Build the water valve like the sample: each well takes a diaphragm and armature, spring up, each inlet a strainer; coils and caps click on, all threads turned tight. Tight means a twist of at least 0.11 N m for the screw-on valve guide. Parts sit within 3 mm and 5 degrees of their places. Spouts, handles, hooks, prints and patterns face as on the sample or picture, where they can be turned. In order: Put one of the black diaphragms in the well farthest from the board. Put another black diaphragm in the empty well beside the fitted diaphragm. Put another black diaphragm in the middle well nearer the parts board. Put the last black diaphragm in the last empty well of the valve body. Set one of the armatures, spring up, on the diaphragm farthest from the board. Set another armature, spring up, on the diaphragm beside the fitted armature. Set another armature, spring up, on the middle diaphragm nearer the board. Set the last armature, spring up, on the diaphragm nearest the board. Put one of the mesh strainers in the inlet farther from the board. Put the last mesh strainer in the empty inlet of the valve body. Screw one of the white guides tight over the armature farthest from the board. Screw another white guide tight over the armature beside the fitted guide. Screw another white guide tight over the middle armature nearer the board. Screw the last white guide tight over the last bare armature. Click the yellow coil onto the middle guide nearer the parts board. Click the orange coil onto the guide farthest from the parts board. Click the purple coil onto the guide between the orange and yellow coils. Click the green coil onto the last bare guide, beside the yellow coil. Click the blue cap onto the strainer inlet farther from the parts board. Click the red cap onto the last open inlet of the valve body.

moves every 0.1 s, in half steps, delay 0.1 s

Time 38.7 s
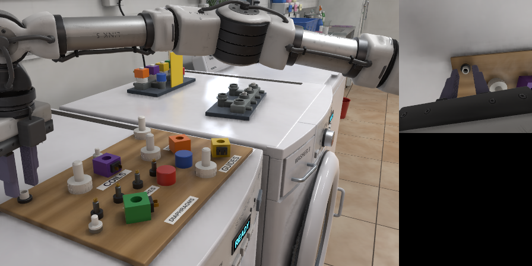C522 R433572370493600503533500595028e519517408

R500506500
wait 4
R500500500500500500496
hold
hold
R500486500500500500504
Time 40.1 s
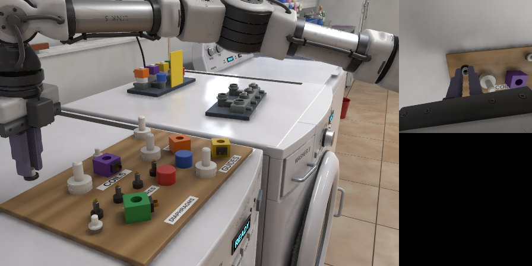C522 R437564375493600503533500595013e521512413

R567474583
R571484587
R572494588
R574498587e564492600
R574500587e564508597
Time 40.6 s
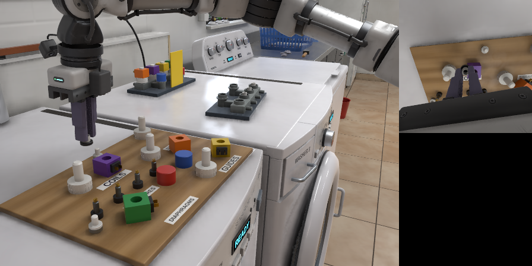C522 R454559396492600503532500595013e533503440

R572502588
R572502588
R574500590
R572498588499500499500
R572500588
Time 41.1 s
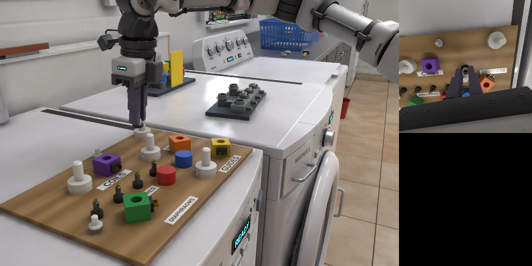C522 R473559419492600503532500595013e553503463

R571502587
R572502588
R572500588
R572498588
R571500587
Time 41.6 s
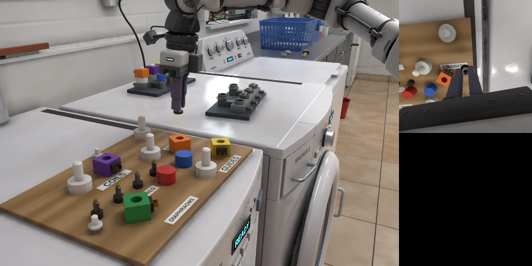C522 R491559442493600502532500595013e576502476

R571500587
R572500588e589514521
R571500590e587518517
R571500587499500499500
R571502587
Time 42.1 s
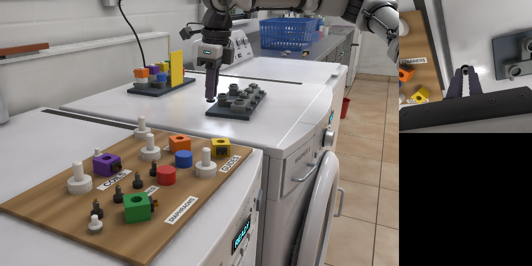C522 R510559465493600503532500595013e600505483

R570502586
R566502581
R555504567
R541506549
R522514529
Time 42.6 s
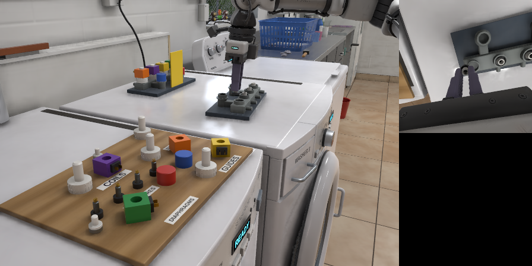C522 R526559485493600502533500595013e619508483

R508520512
hold
hold
hold
R500502500
R499506499
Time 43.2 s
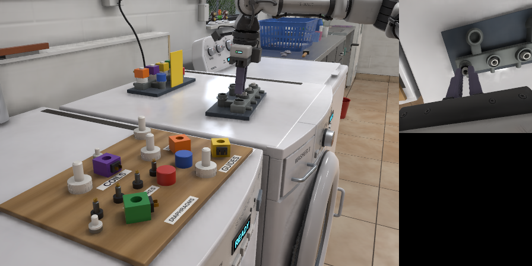C522 R528562488493600502533500595013e622510483

R500510497
R501512499
R501512499
R500512500
R500512500
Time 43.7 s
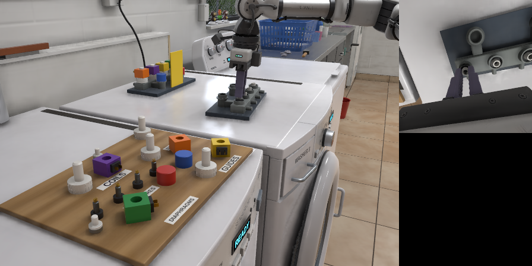C522 R528565487493600502533500595013e622511484

R500512500500500500510
R500508500500500500508
hold
hold
hold
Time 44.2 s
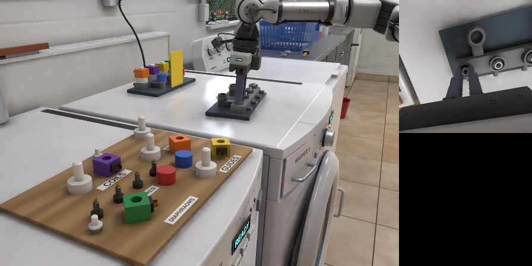C522 R528567487494600502533500595017e622512484

hold
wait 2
R499486499500502500500
R496474493500504500500
R487470474500508500500
R477474453500510497503
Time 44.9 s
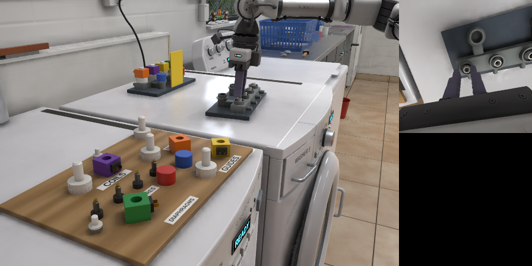C522 R527563486493600502535500594021e622511484

R465480428500512497500
R456486412499514499500
R451492401499514499500
R451494401499514499500
R451498398499514499500e424488495
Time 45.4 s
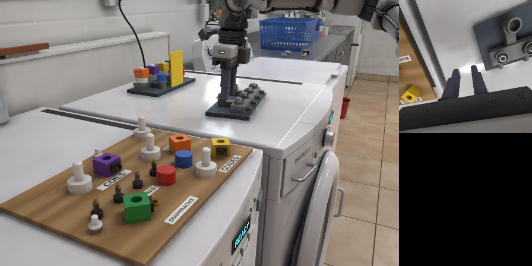C522 R517559465496600503545500589024e611504483

R452500400499514499500e417514499
R451500398499512499500e411516496
R451500401499512499500e411500485
R449500399499514499500e410486475
R452500400499514499500
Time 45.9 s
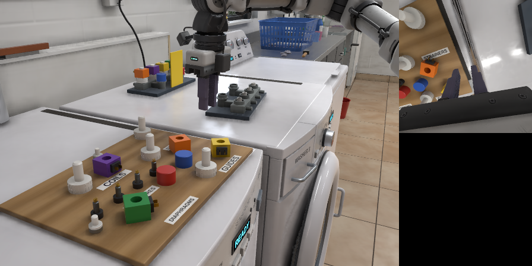C522 R505559439497600502555500583024e589504481

R449500399500514500500e406504468
R451500401500514500500e405520466
R449502399499512499500e406516459
R451500401499512499500e412500448
R452502402499514499500
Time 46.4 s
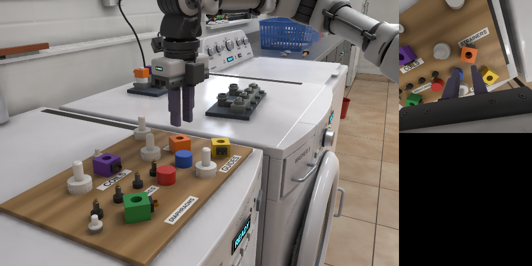C522 R492559413499600502565499576024e564505472

R455502408499514501500
R463504425499514501500
R473504445499512499500
R485512470499510499500
R495520489497508500500
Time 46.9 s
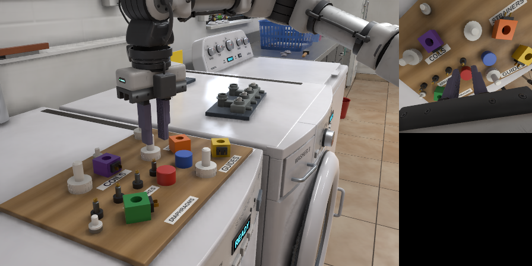C522 R482560394500600501574499568024e547503458

R499516499
R500506500500502500500
hold
hold
R500512503
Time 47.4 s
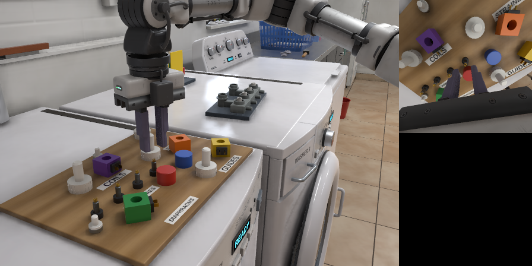C522 R482563393500600500576500565024e546505457

R498524504
R499536501
R500540500
R500536500
R500524500500500500476
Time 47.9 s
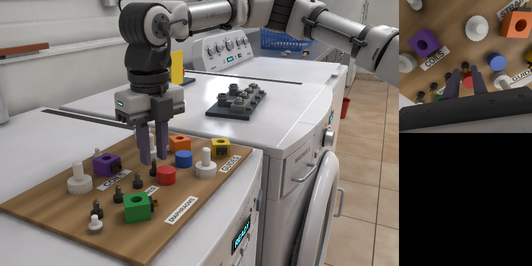C522 R482570393500600500576500565024e545507458

R500512500
R500506500
hold
R500502500
hold
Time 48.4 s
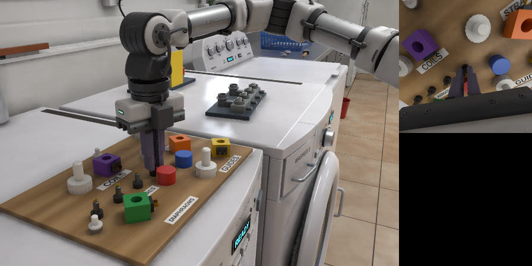C522 R482573393500600500576500565008e545509458

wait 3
R500490500
R500478500
R501462504500498500500
R507452513500494500500
R515448533500492500500
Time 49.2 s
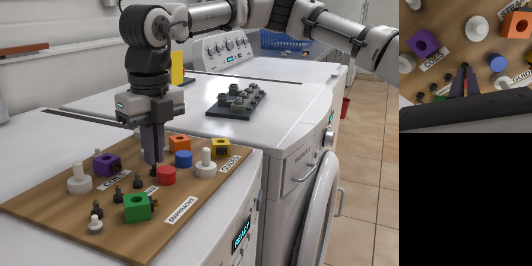C522 R482569394500600500575500566008e546507458

R524452554500492500500
R533462576500492500500
R541472590500490500500e571500554
R545484600500490500500
R547490602500490500500
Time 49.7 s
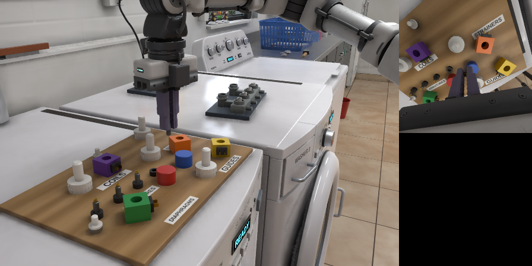C522 R489558409500600500570500571008e558503467

R547496602499490499500
R547498602500490497500
R547500602501490499500
R545500600500490500500
R545500600500492500500
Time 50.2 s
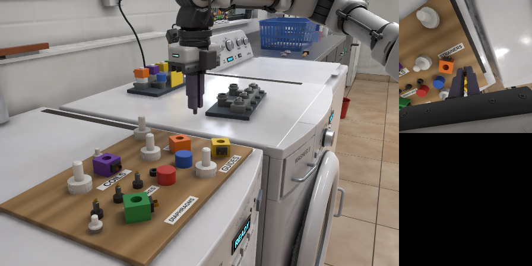C522 R501556435500600500563500577008e580506479

R545500603500492500500e574522523
R545500603500490500500
R545502603500490500500
R547502602501490499500
R545500600501490499500
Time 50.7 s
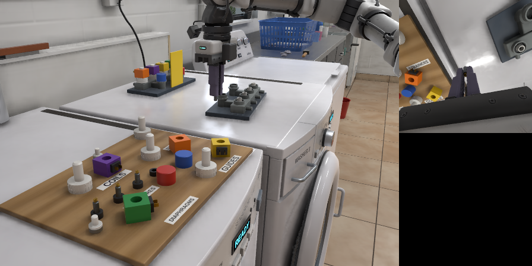C522 R512557462500600499557501582008e600511485

R545500600500490500500
R547500602500492500500
R545500603501492501500
R545500603503490500500
R547500602501490499500
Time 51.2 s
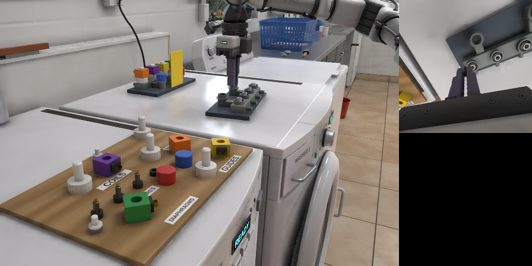C522 R524557489500600499549501587008e614514485

R545500600501490499500
R545500600500490500500
R545502600500490500500
R545502600500492500500
R541502593503492500500
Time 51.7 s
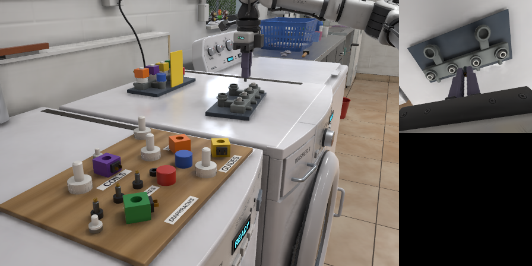C522 R536557515500600499541501591008e620516485

R534502577503490500500
R525506556501490499500
R513514532500492500500
R504518513500494500500
R501514501
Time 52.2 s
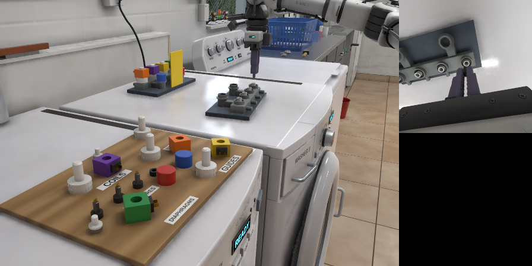C522 R544558532500600500534500594008e619517486

hold
hold
hold
R497502500
R497506500e499510501
R499512499
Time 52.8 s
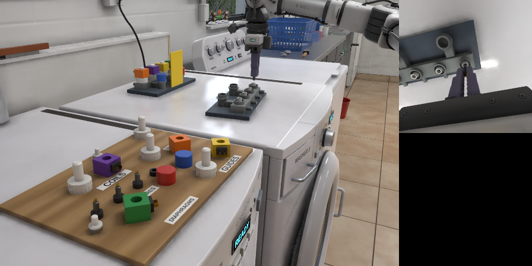C522 R544560533500600500533500594008e619518486

R499514499
R500512500
R500510500
R500512500
R500512500500500500511
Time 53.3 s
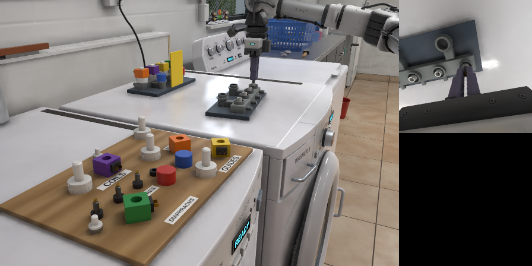C522 R544563532500600500533500594008e620521486

hold
hold
hold
hold
hold
R500484500
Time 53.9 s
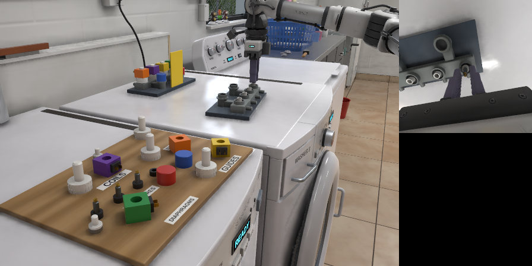C522 R544565532500600500533500594019e620521486

R499468499
R495462489
R488468476500500500505
R476476448
R467482424500500500500e504468493
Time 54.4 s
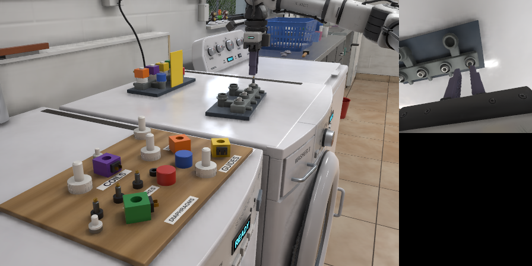C522 R542557529500600500533500594019e619518486

R458488405e503462492
R455492397
R451498392
R451500392
R451498392
